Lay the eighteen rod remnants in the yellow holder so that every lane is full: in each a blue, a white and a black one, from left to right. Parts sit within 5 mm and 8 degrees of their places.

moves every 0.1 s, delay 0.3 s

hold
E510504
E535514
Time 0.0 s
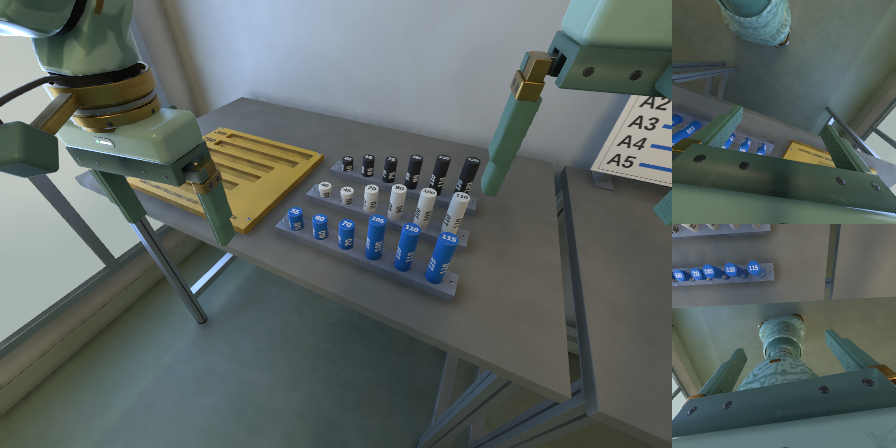C543 R546537290499600500595501470110e603496249 L456560306500600499404500529110e387508286 E517543

E563526
E579533
E573530
hold
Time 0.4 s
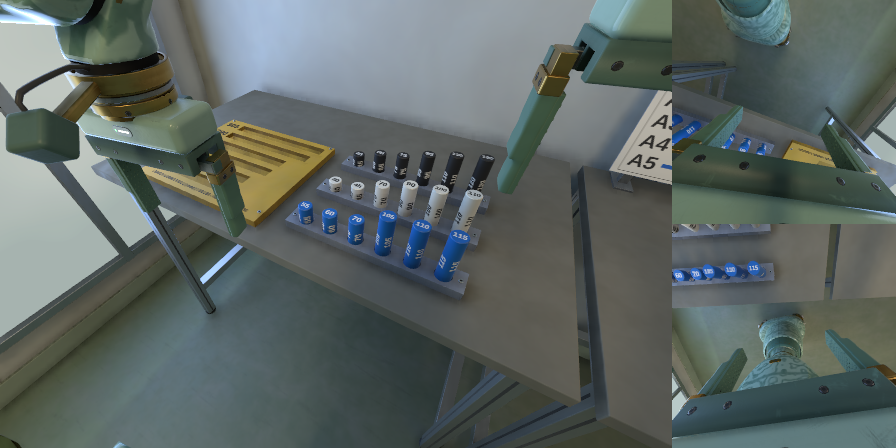C546 R553536285499600500592501460110e605495238 L465559311500600499408500540110e394507299 E523546

hold
hold
hold
hold
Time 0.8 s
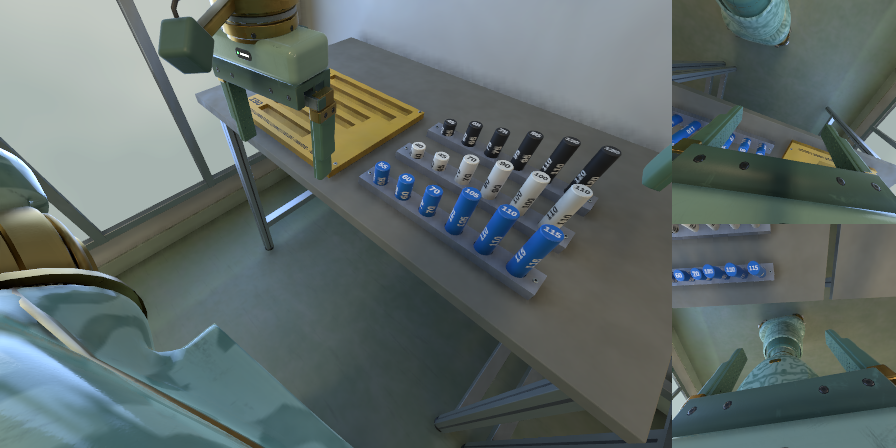C552 R565534271499600500579501439110e604493213 L486557318499600499421500561110e414505323 E537552

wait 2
R500498499 L500498499
R499492499e500495500 L499492499e499497501
R498483498e498488499 L499483499e499491501
R498477498e496482498 L499477498e499485500
R499477499e496481498 L499477498e500484500
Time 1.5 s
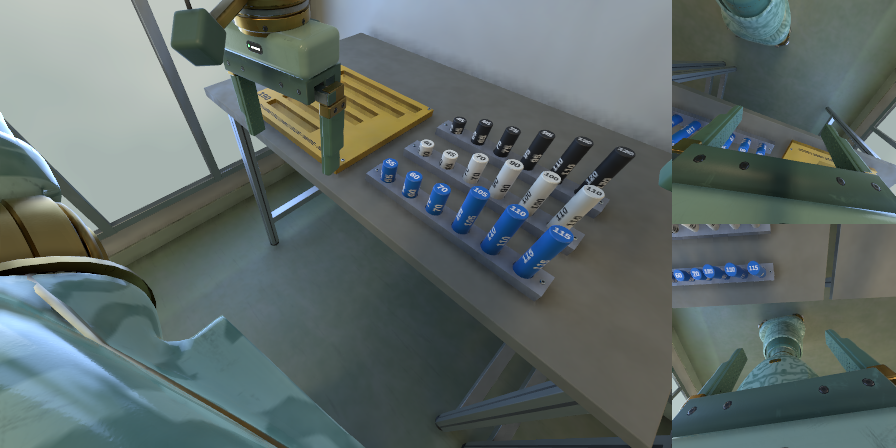C552 R565534271499600500578501438110e604492212 L487557318499600499421500562110e415504324 E538552

R501481500e497481498 L500481500e500485500
R501490501e498488499 L501490501e501492502
R501498501e500497501 L501497501e501499502
hold
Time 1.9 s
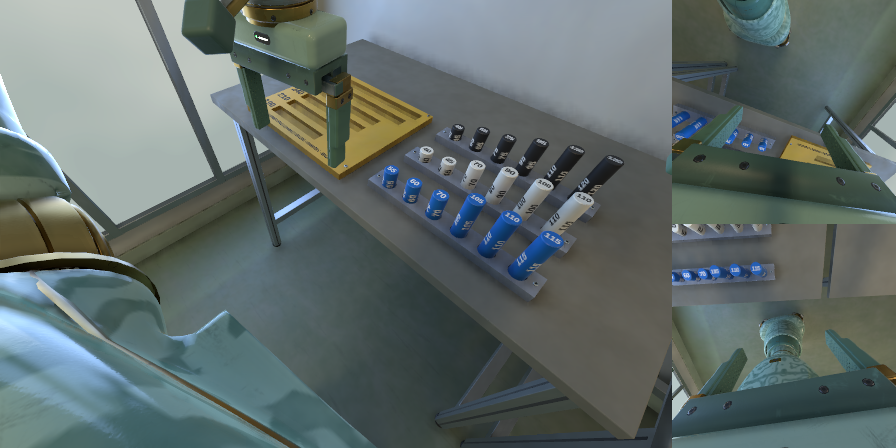C552 R567533273499600500578501438110e605493214 L489556321499600499421500562110e418506328 E538552

hold
hold
hold
B501502497
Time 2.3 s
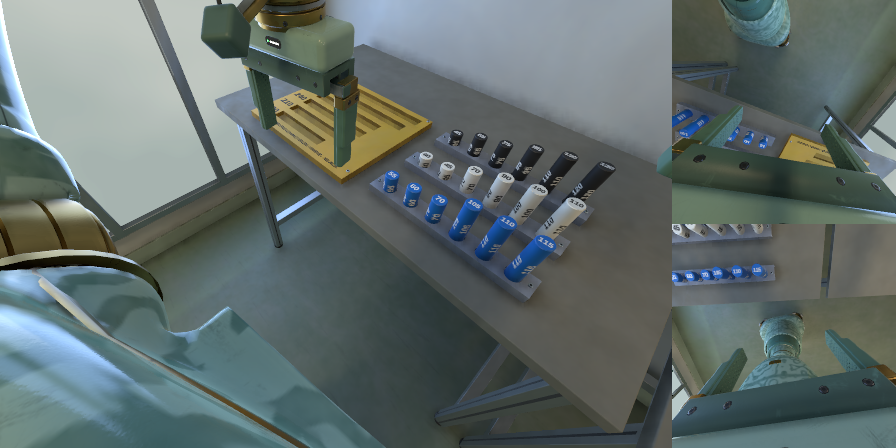C552 R569534275499600500578500438110e605495215 L490557322499600499421500562110e419509329 E538552

B505507489
B510515477
B515523465
B520529454
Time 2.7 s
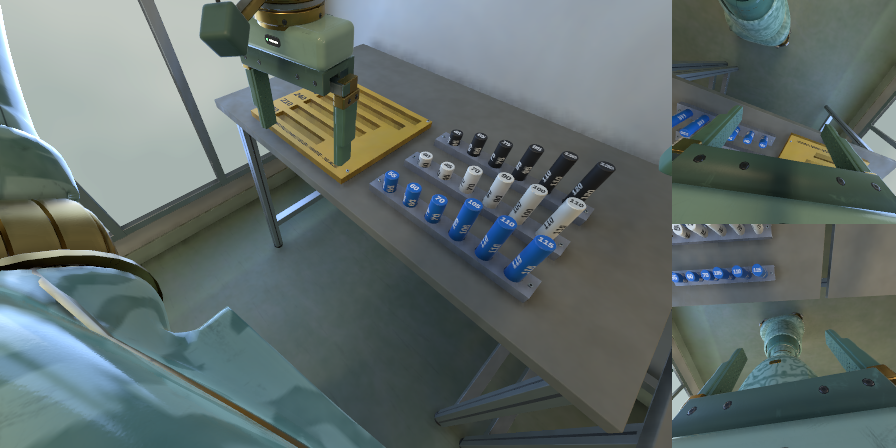C552 R569534275499600500578501438110e605495216 L490557322499600499421500562110e419509329 E538552

B524534446
B526538441
L500500500 B528540438
B528540437
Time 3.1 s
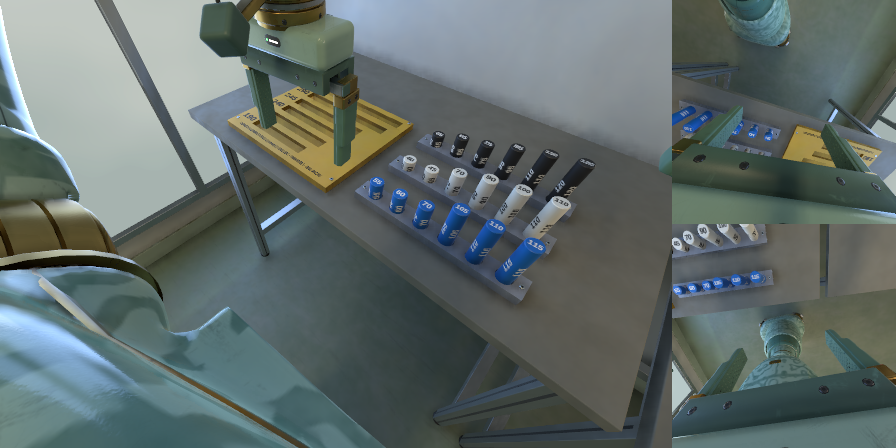C552 R569534275500600500578501438110e605495215 L490557322499600499421500562110e421509333 E538552

B527538440
B524534445
B520529453
B516524464
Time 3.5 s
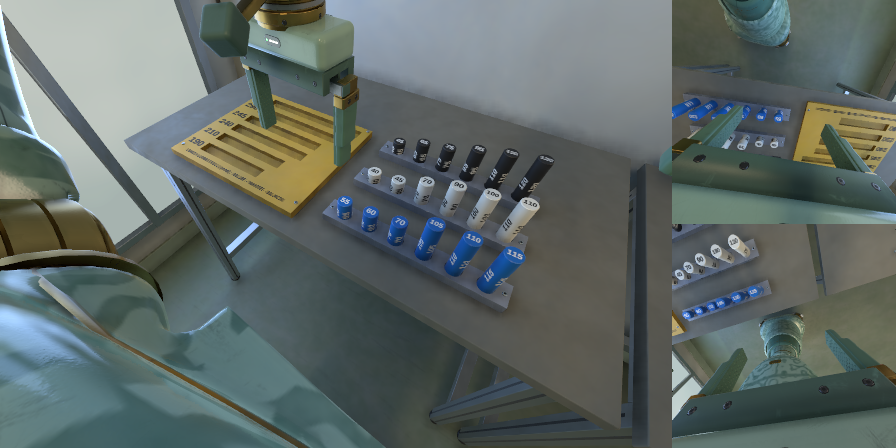C552 R569534274499600500578501438110e606495215 L490557322499600499421500562110e419509328 E538552

B511516476
B505508488
hold
hold
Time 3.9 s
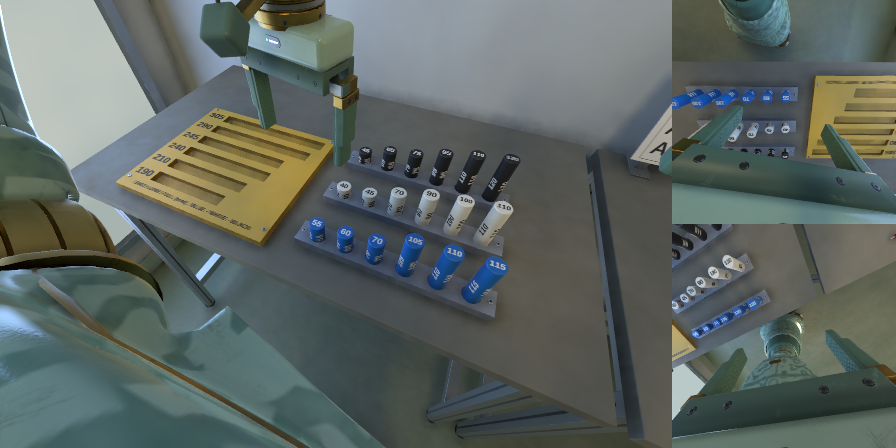C552 R569534274499600500578501438110e605495215 L490557322499600499421500562110e419509330 E538552

hold
hold
hold
hold
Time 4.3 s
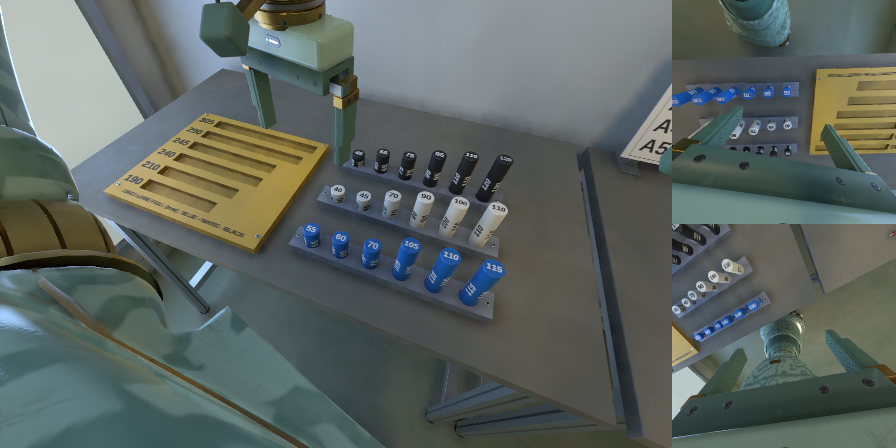C552 R569534275499600500578501438110e606495215 L490557322499600499421500562110e419509329 E538552

L499503499501503498460
L498508500501506496460
L497514501501509494460
L496517502502512492479
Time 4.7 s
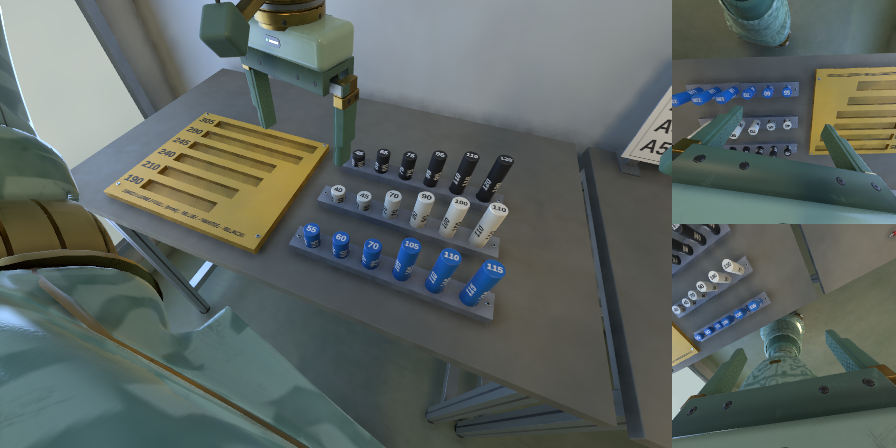C552 R569534275499600500578501438110e605495215 L490557322500600499421500562110e418509329 E538552

L495520502503514491500
L495521502503515490500
L495521502502515490500
L495521502502515489500
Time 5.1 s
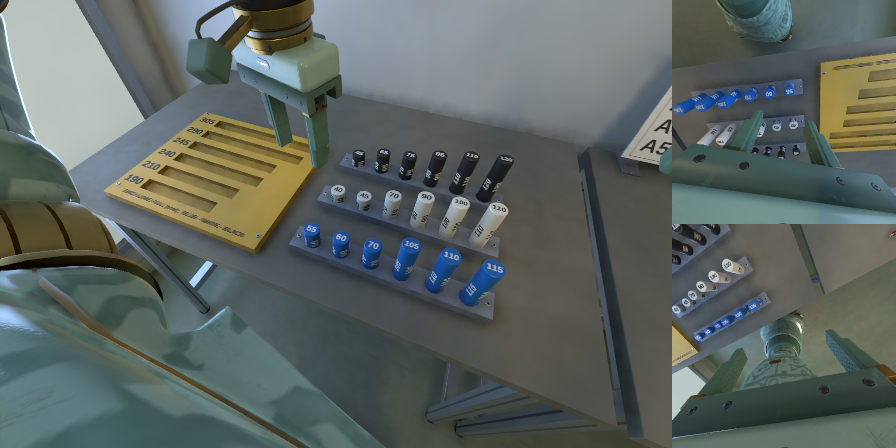C552 R569534275499600500578501438110e606495215 L489565323511599501434506575057e411519329 E538552

L495522502503516489500
L495522503503516490500
L495521503503515490500
L494521503503515490500
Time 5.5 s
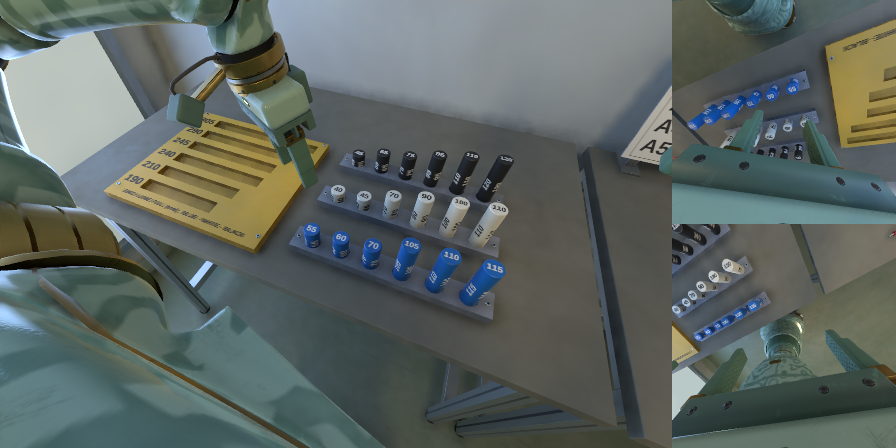C552 R569534275499600500578501438110e606495215 L487573324525597500451512586057e401532324 E538552

L494521503503515490500
L494521503503516490500
L494521503502516490500
L494521503502515490500
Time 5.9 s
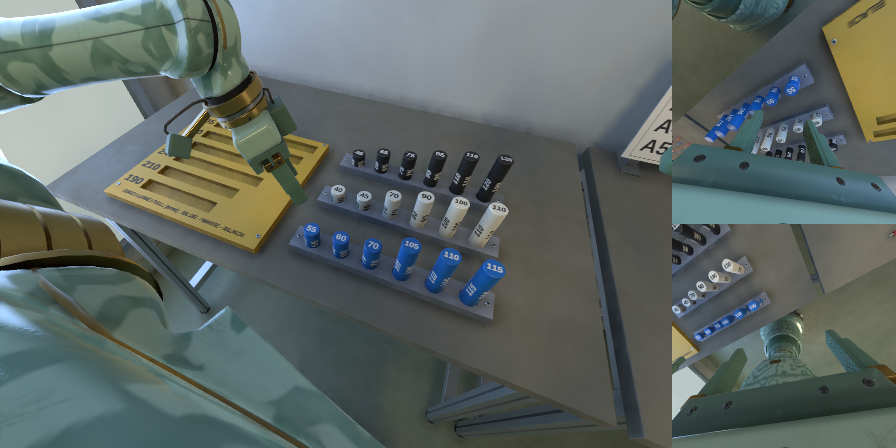C552 R569534275499600500578501438110e606495215 L485582325538592497474514595057e392542316 E538552

L495521503503515489500e490515482
L495522503503516489500e493512486
L495521503503516490500e494505490
L496521503503515490500e497500495
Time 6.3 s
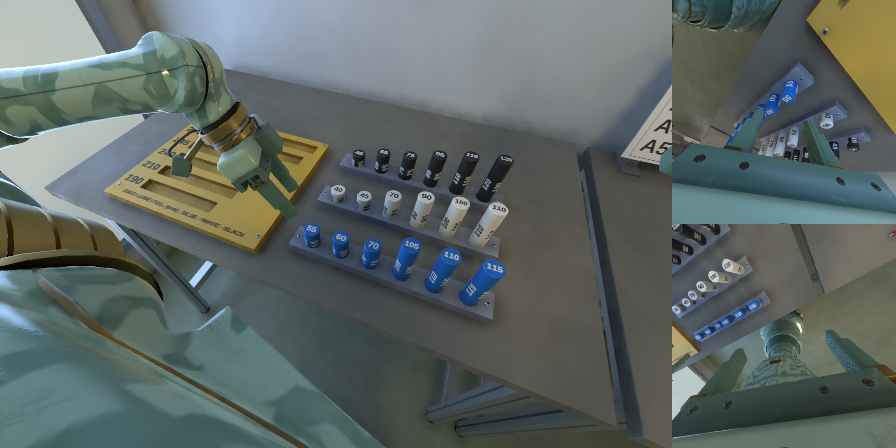C552 R569534275499600500578501438110e606495215 L483591327550586489498514599057e386548308 E538552

L498522502503515490500e500496501
L500521501503515490500e503495506
L503516499503513492500e505495509
L504511498502509494500e506497509
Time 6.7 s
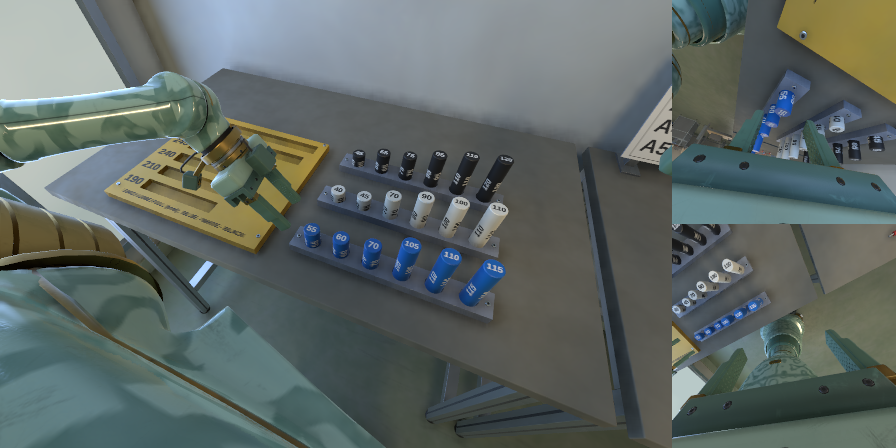C552 R569534275499600500578501438110e606495215 L481601328560577480522509597057e385549306 E538552

L504506498501505496500e504496507
L502502499501503498500e502496504
hold
hold
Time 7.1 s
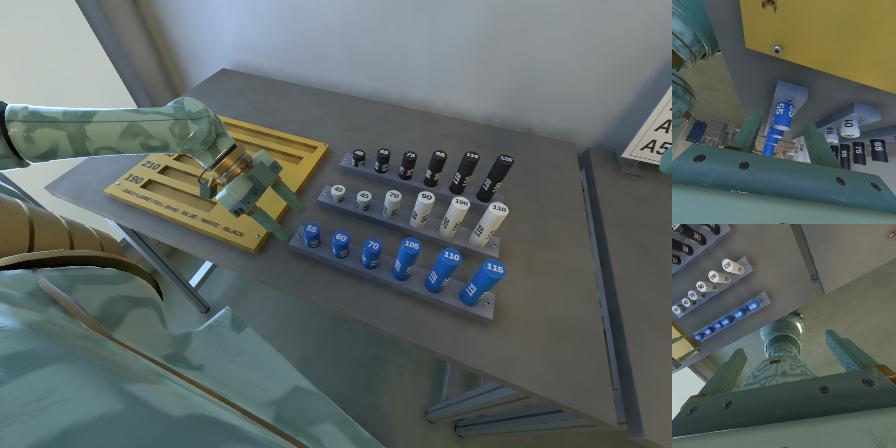C552 R569534274499600500578501438110e605495215 L482607328564571472538503592057e387547309 E538552

L500500500
hold
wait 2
L505505498
L511510496
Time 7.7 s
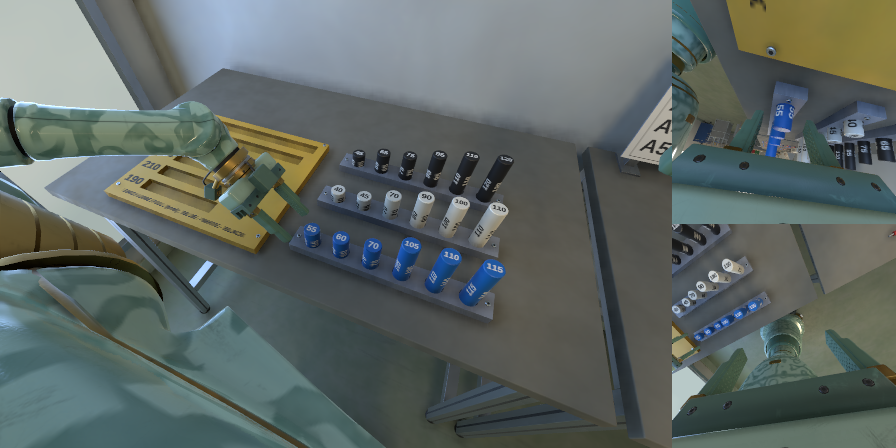C552 R569534275499600500578501438110e606495215 L483607328564571471540502592057e387546310 E538552

L513512495
L511510496501500500481
L507507497
L503504498
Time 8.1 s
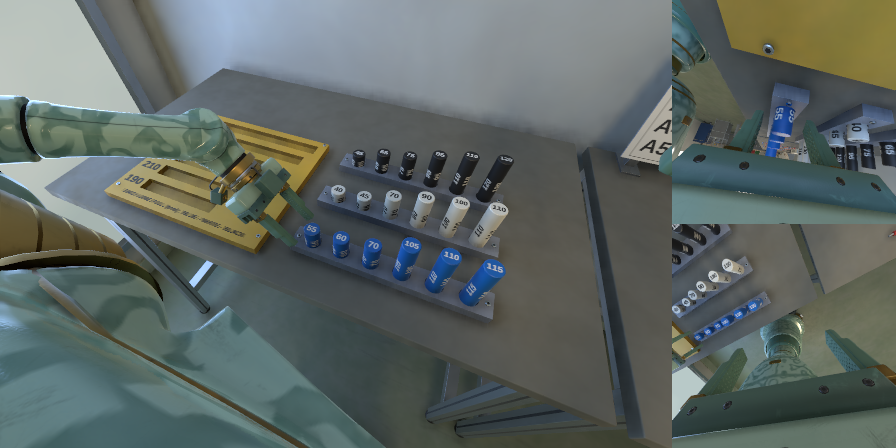C552 R569534275499600500578501438110e605495215 L486611326564571471540502592057e390545314 E538552

L501501499
hold
hold
L500500500500500500463
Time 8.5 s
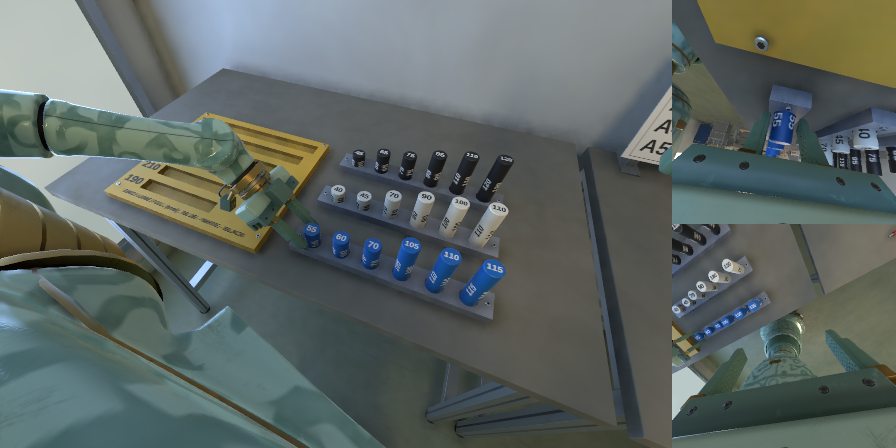C552 R569534275499600500578501438110e606495215 L488613325564571471540501592038e392544316 E538552

hold
hold
hold
hold
hold
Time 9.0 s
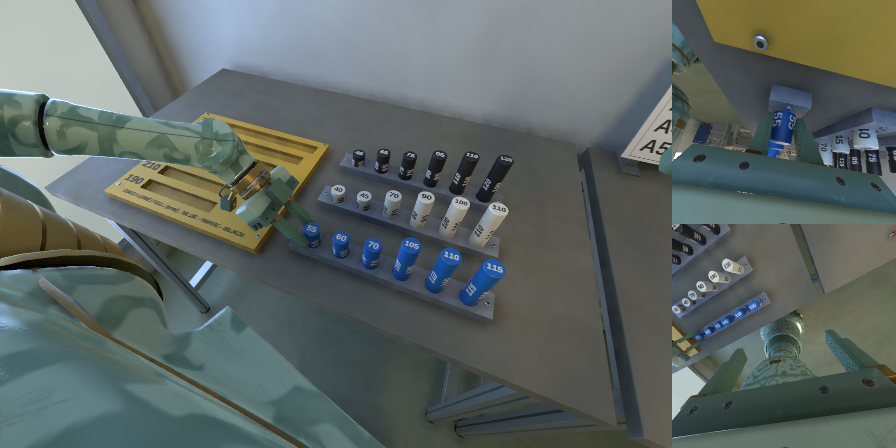C552 R569534275499600500578501438110e606495215 L488613326564571471540501592029e392544316 E538552

L500488499
L499477501500500501500
L492475507502500505500
L485482514504500509500
L477489522506500514500
L472493528507500517500
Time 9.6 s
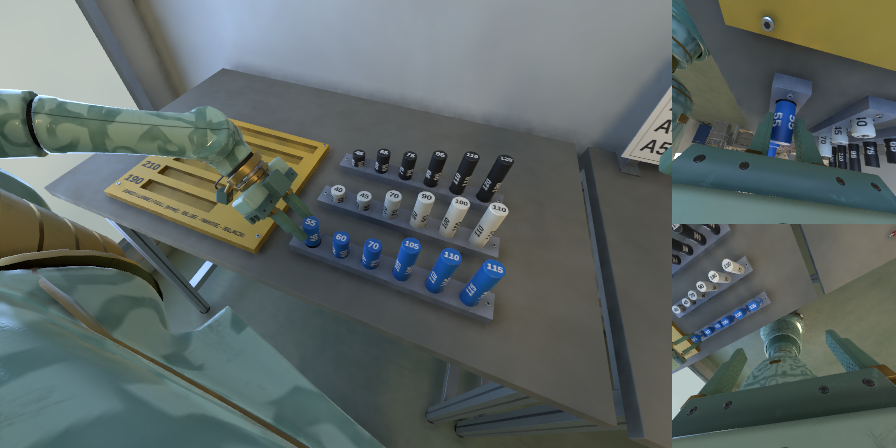C552 R569534275499600500578501438110e606495215 L487606327562573472540501592029e390545313 E538552

L470495531507500518500
L470497530507500518500
L470498530508501518500
L470499531508501518500
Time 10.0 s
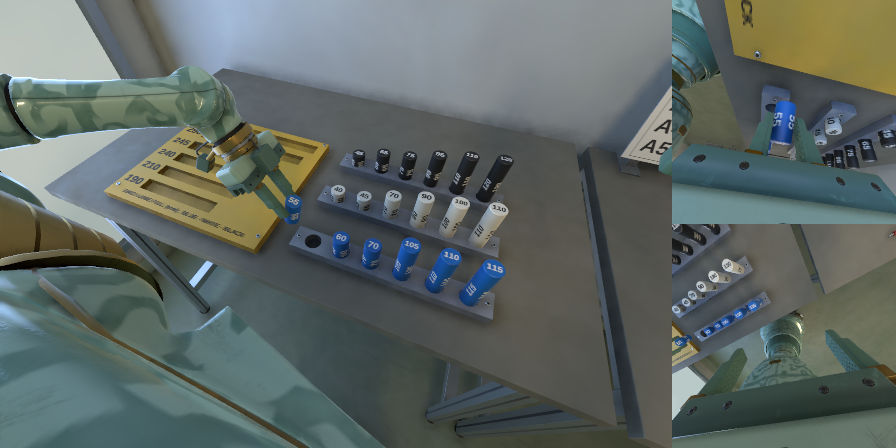C552 R569534275499600500578501438110e606495215 L476603338544587480539501592029e390544313 E538552

L470499531508500519500
L470500531508500519500
L471500531508500518500
L471500531508500518500
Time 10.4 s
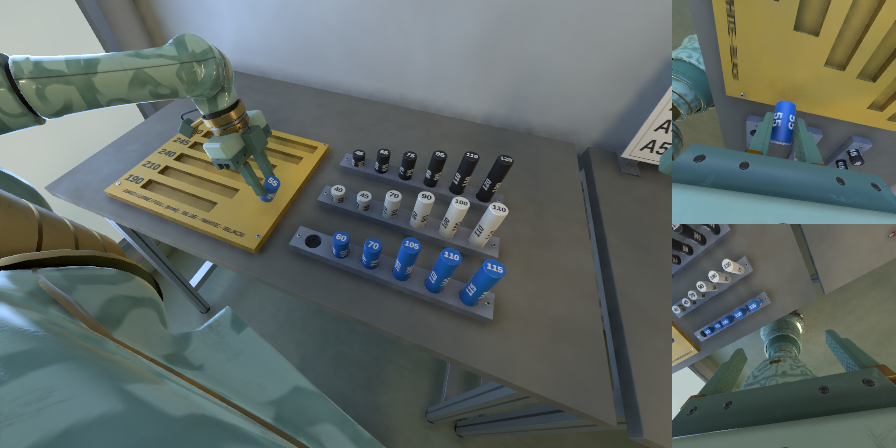C552 R569534275499600500578501438110e606495215 L464602350521597489540501592029e392542316 E538552

L471500531508500518500
L471501531508500518500
L471501531508501519500
L471501531508501519500
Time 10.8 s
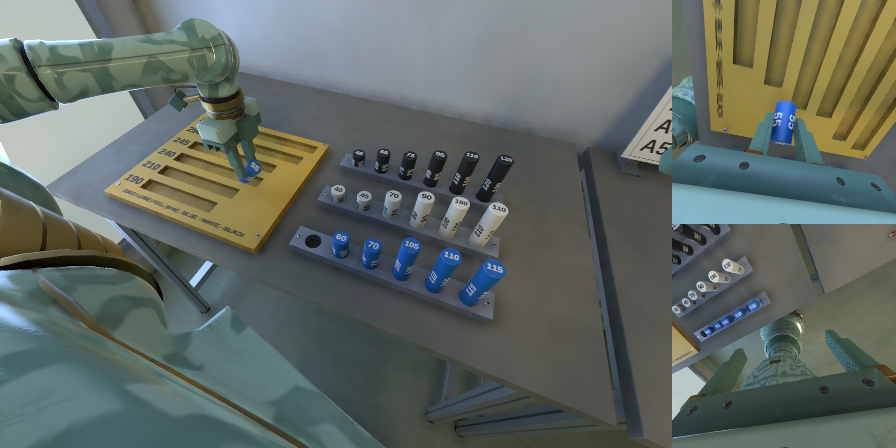C552 R569534275499600500578501438110e606495215 L452602364496600501539501592029e396540320 E538552

L471501530508500518500
L471502530508500518500
L471502530508501518500e513498511
L471503530508501518500e514498511
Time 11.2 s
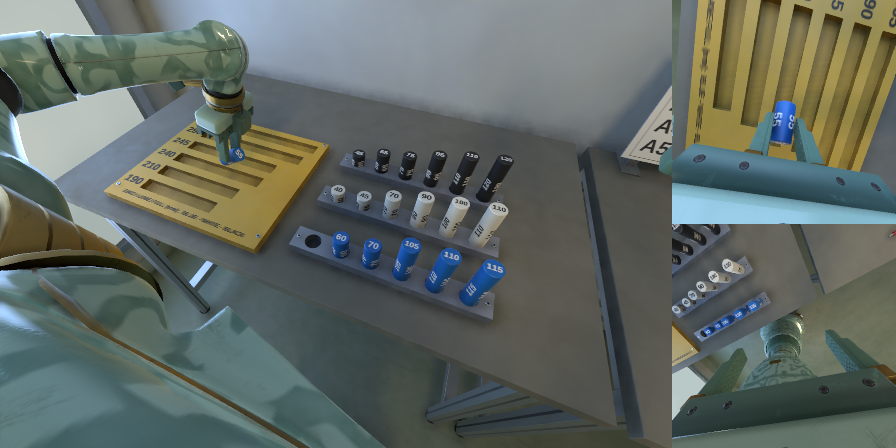C552 R569534275499600500578501438110e605495215 L440603377470595511539501592029e401540325 E538552

L471503529508501518500e514499511
L472505528508501518500
L477505523507501515500
L482504515505500511500
